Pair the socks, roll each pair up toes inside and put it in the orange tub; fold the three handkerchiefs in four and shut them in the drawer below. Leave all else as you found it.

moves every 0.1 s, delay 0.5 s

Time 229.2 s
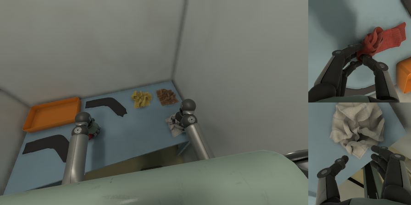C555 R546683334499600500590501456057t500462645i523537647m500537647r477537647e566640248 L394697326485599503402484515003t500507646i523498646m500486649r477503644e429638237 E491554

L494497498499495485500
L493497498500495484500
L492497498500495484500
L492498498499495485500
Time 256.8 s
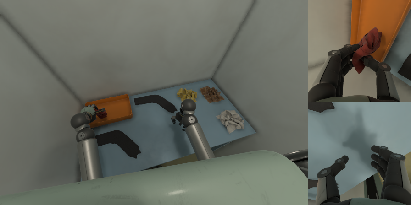C555 R547683334500600500590500456057t500462645i523537647m500537647r477537647e567640248 L401664350475570566525571434005t500508643i523492645m500486647r477493645e454640231 E491554

hold
hold
hold
hold
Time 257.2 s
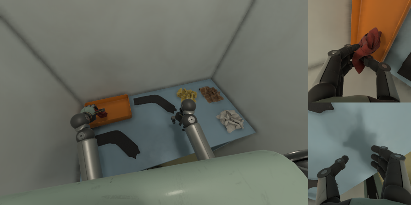C555 R546684334499600500590501456057t500462645i523537647m500537647r477537647e566640248 L401664350475570566525571434005t500508643i523492645m500486647r477493645e453640231 E491554

hold
hold
hold
hold
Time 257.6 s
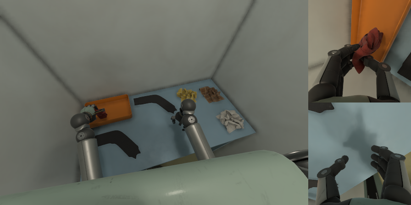C555 R546684334499600500590501456057t500462645i523537647m500537647r477537647e566640248 L401664350475570566525571434005t500508643i523492645m500486647r477493645e453640231 E491554

hold
hold
hold
hold
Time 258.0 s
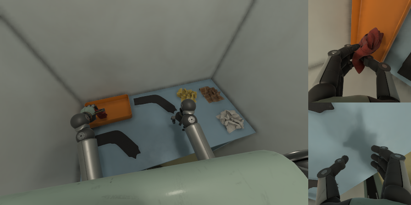C555 R546684334499600500590501456057t500462645i523537647m500537647r477537647e566640248 L401664350475570566525571434005t500508643i523492645m500486647r477493645e453640231 E491554

hold
hold
hold
hold
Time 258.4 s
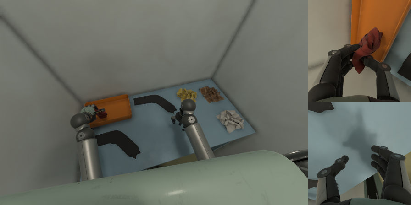C555 R546684334499600500590501456057t500462645i523537647m500537647r477537647e566640248 L401664350475570566525571434005t500508643i523492645m500486647r477493645e453640231 E491554

hold
hold
hold
L499499505
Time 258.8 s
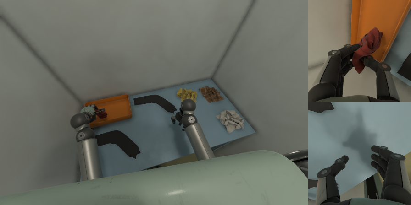C555 R546684334499600500590501456057t500462645i523537647m500537647r477537647e566640248 L401664350475570566525571434005t500508643i523492645m500486647r477493645e453640231 E491554

L497500511
L496502517500501500500
L496505519
L496507517500501500500
L496510513
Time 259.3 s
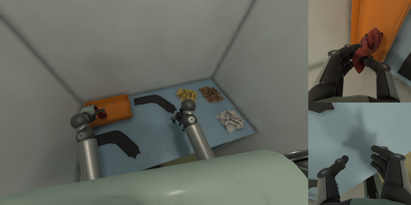C555 R546684334499600500590501456057t500462645i523537647m500537647r477537647e566640248 L401664350475570566525571434005t500508643i523492645m500486647r477493645e453640231 E491554

L497515508
L498520505
L499523504
L498524505
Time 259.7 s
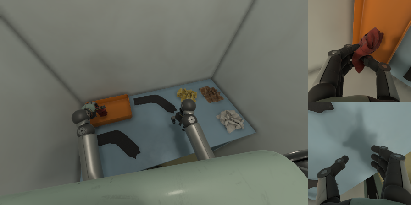C555 R546684334499600500590501456057t500462645i523537647m500537647r477537647e566640248 L399666357475571566524571434005t500508643i523492645m500486647r477493645e450640237 E491554

L497522508
L496520510
L496519512
L496519512
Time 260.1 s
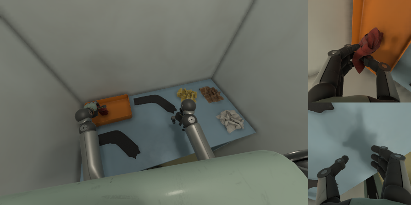C555 R546683334499600500590501456057t500462645i523537647m500537647r477537647e566640248 L398672362476571566524571434005t500508643i523492645m500486647r477493645e449639241 E491554

L495518514
L495517514501500500500
L495514513502500500500
L496511511502500500500
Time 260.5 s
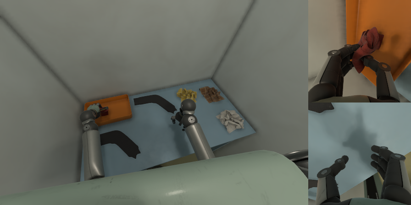C555 R546684334499600500590501456057t500462645i523537647m500537647r477537647e566640248 L396683366476571567524571434005t500508643i523492645m500486647r477493645e447639244 E491554

L497508509502500501500
L498505506
hold
L500499500
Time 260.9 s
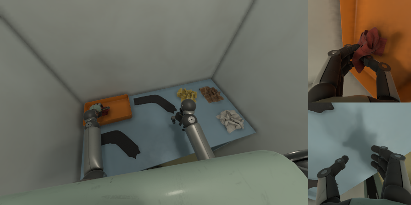C555 R546683334499600500590501456057t500462645i523537647m500537647r477537647e566640247 L394691372476570567524571434005t500508643i523492645m500486647r477493645e444637251 E491554

hold
hold
hold
hold
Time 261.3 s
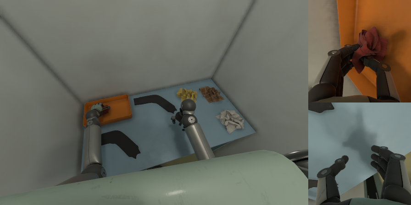C555 R547683334499600500590501456057t500462645i523537647m500537647r477537647e567640247 L393695376475568568523573436005t500508643i523492645m500486647r477493645e442636255 E491554

L501498500
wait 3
L500500499
L501501498501501500500
L501502497502501500500
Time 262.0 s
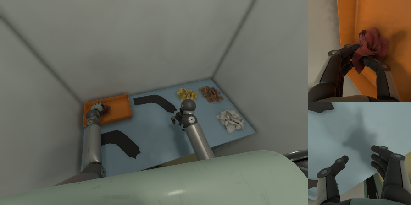C555 R547683334499600500590501456057t500462645i523537647m500537647r477537647e567640247 L393695377475568569523573436005t500508643i523492645m500486647r477493645e442636255 E491554

L502503496502500500500
L502504496502500501500
L502504496502500501500
L502504495
L502504495501500500500
L501504496502500500500
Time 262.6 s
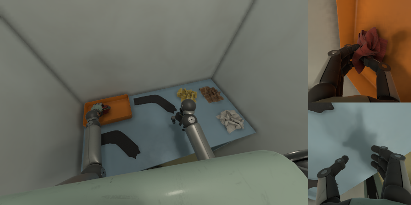C555 R547683334499600500590501456057t500462645i523537647m500537647r477537647e567640247 L393696377476567570522574436005t500508643i523492645m500486647r477493645e442636254 E491554

L501504496
L502503496
L502502496
hold
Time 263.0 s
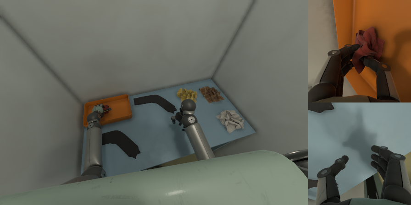C555 R546683334499600500590501456057t500462645i523537647m500537647r477537647e566640247 L394698375475566571522575438005t500508643i523492645m500485647r477493645e442637253 E491554

hold
L500500499
hold
hold
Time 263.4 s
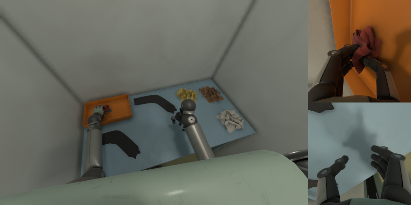C555 R547683334499600500590501456057t500462645i523537647m500537647r477537647e566640248 L394700374475564572522577439005t500508643i523491645m500485647r477493645e443637251 E491554

hold
L500499500494500499500
L500498501487499497500t500497499i500501500m500507498r500501500
L500498500485499495500t500503501i500498501m500503499r500496501
L501499499485500494500t500506502i500496501m500502499r500494501
L501499498484500495500t500510502i500493501m500498500r500491502
L501500497484500495500t500506501i500497500m500501499r500495501
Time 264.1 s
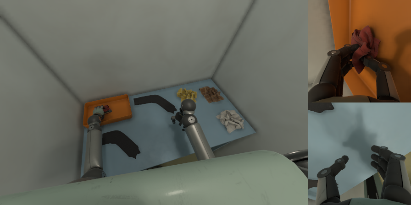C555 R546684334499600500590501456057t500462645i523537647m500537647r477537647e566640248 L394700374475564572522577439005t500508643i523491645m500485647r477493645e443637251 E491554

L501500496485500494500t500508501i500495500m500498499r500495501
L502499496485500494500t500502500i500498500m500500499r500499500
L502499495486500495500t500504500i500494500m500497499r500496500
L502498495489500496500t500501500i500497500m500499499r500498500
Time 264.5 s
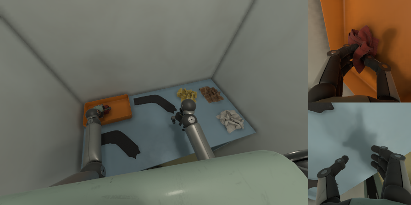C555 R546684334499600500590501456057t500462645i523537647m500537647r477537647e566640247 L394700373479579557527561426008t500511644i523488646m500485647r477490646e441635258 E491554

L502496495492500497500t500505500i500494500m500496499r500495500
L502492494494500498500t500502500i500498500m500499500r500498500
L502486493t500505500i500495500m500496500r500495500
L502480493t500502500i500498500m500498500r500498500
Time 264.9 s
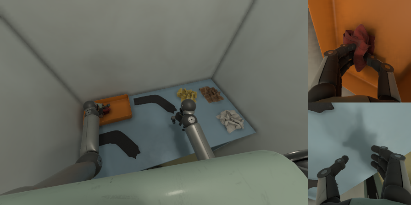C555 R546683334499600500590501456057t500462645i523537647m500537647r477537647e566640247 L395700372485590540531543415017t500518645i523483647m500483647r477484647e436631267 E491554

L503476492t500505500i500496500m500495500r500495500
L503473491t500502500i500501500m500499500r500498500
L504474489t500505500i500498500m500497501r500495500
L504479489t500507500i500496500m500495501r500493500
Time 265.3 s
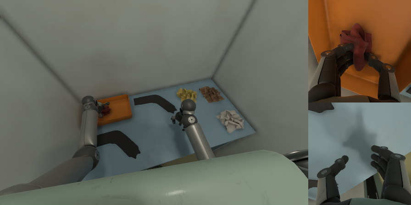C555 R547683334499600500590501456057t500462645i523537647m500537647r477537647e567640247 L396698369491596525533527409025t500521645i523477647m500478646r477480647e433629271 E491554

L502487493t500508500i500494500m500493500r500492500
Li500495500m500495500
hold
Lt500502500
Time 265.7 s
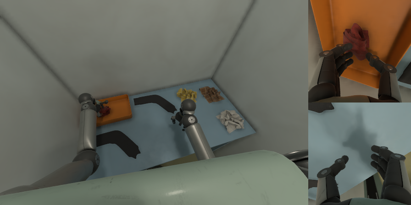C555 R547683334499600500590501456057t500462645i523537647m500537647r477537647e567640247 L397689366491596525533526409032t500525645i523474647m500475646r477476647e434631266 E491554

L501499499
hold
B500499500
B503491500
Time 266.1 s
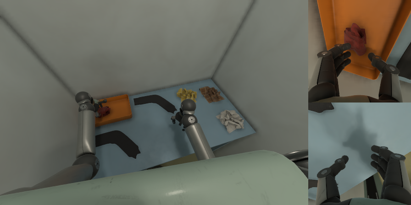C555 R547683334499600500590501456057t500462645i523537647m500537647r477537647e567640247 L398683363491597525533526409045t500532645i523469647m500469647r477469647e434632264 E491554

B508478500
B513465500
B516454500
B518448500
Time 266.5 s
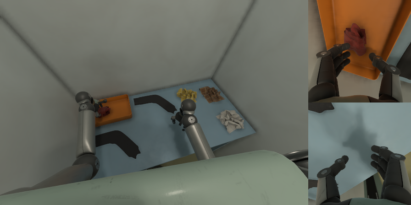C555 R547683334499600500590501456057t500462645i523537647m500537647r477537647e567640247 L398683363491597524533526409047t500533645i523468647m500469647r477468647e434632263 E491554

B518448500
B516454500
B513464500
B509477500
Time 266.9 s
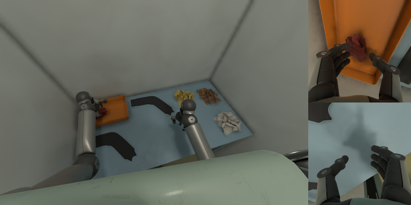C554 R548683335500600500590500456057t500462645i523537647m500537647r477537647e569640249 L400683364492597525533526409047t500533645i523468647m500469647r477468647e437632265 E491554

B503491500
hold
hold
hold
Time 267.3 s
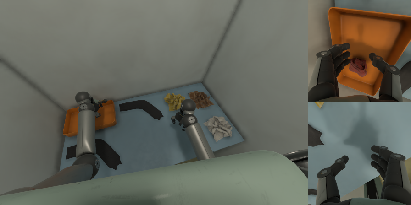C555 R546684333499600500590501456057t500462645i523537647m500537647r477537647e563640245 L397683363491597524533526409047t500533645i523468647m500469647r477468647e430632261 E491554

hold
hold
hold
hold
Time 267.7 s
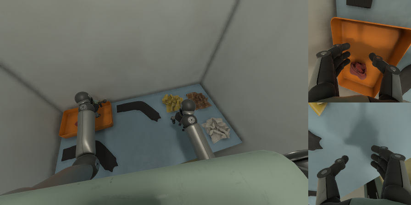C555 R546683333499600500590501456057t500462645i523537647m500537647r477537647e567640247 L398683363491597525533526409047t500533645i523468647m500469647r477468647e434632263 E491554

hold
hold
L501499495499503500500t500501500i500499500m500499500r500499500
L502498490499507501500t500505500i500495500m500495500r500496500
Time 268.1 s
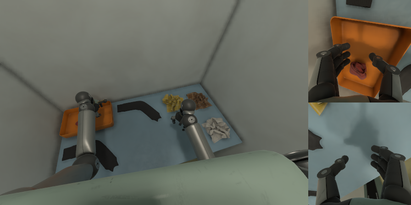C555 R546684334499600500590501456057t500462645i523537647m500537647r477537647e566640247 L398683363491597524533526409047t500533645i523468647m500469647r477468647e434632263 E491554

L502498486498511502500t500508500i500492500m500492500r500492500
L503498482497514502500t500511500i500490500m500490500r500490500
L503497479497516502500t500508500
L504498478497517502500
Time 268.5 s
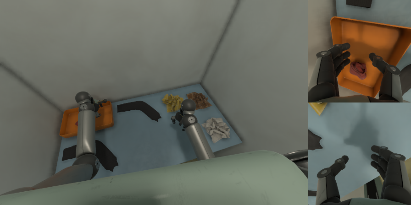C555 R547683334499600500590501456057t500462645i523537647m500537647r477537647e567640247 L399683363491597524532526409047t500533645i523468647m500468647r477468647e434632264 E491554

L504499479496517502500
L504499479496517502500
L503498479496517502500m500499500
L504498480496518502500
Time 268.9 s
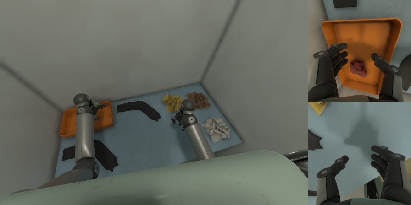C555 R547683334499600500590501456057t500462645i523537647m500537647r477537647e566640247 L399683358493597523518524404060t500539645i523462647m500462647r477462647e434634259 E491554

L504499480496518502500
L504499480496517502500
L504499481496517502500
L504499481497517501500t500502500i500498500m500498500r500498500
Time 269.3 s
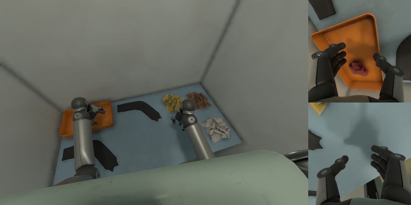C555 R547683334499600500590501456057t500462645i523537647m500537647r477537647e567640247 L401682347495598519488518402068t500544645i523458647m500458647r477457647e436636253 E491554

L504500481497517501500t500506500i500495500m500495500r500495500
L503499482496517502500t500508500i500492500m500492500r500492500
L504500483497518502500t500507500
L504500483498517501500
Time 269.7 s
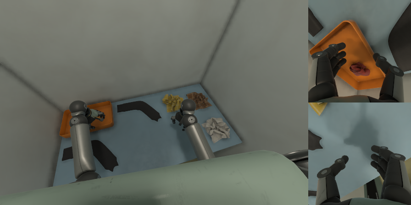C555 R547683334499600500590501456057t500462645i523537647m500537647r477537647e567640248 L403682339496599514462512408069t500544645i523458647m500457647r477457647e439638248 E491554

L504500483498517500500
L504500484498518500500
L504501485498518500500
L503501485499517500500
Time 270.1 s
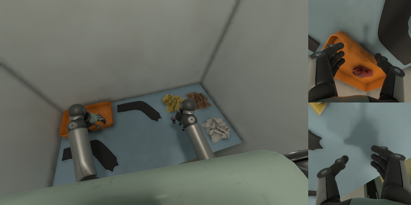C555 R546683334499600500590501456057t500462645i523537647m500537647r477537647e566640248 L404682331497599510439506421079t500549645i523452647m500452647r477452647e442639244 E491554

L504502485499518501500
L504502485498518501500
L504502485498517500500
L504502485498517500500
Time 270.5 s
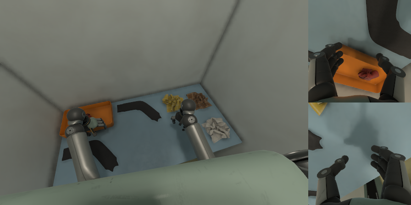C555 R546683334499600500590501456057t500462645i523537647m500537647r477537647e566640248 L406682325498600508422504438085t500552645i523450647m500450647r477450647e447639241 E491554

L505503486498518501500
L504504485498518501500
L504504485499518500500e506500492
L505503485499518500500e504500489
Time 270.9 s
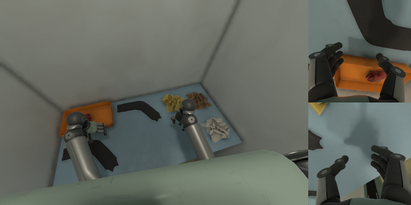C555 R546683334499600500590501456057t500462645i523537647m500537647r477537647e566640248 L408683319499600506408502462085t500552645i523450647m500450647r477450647e451639239 E491554

L505504485498517500500e502500487
L505505485498517500500e501500486
L504505484499518501500e501500485
L504505483499518501500e502500483
